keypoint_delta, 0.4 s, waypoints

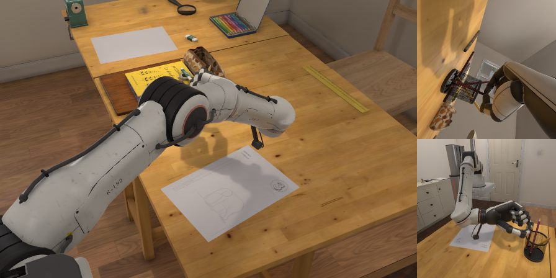R -12 738 1129, -18 16 97, -98 -9 -17, 0, tips 24 55 155, 27 76 157, 9 63 92, -14 60 81, -31 59 74. Camera 864, 0 64 77, 100 0 0

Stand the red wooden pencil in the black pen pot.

R500502500500500499500500499t501505498i500495498m500500501r500500500l500500500
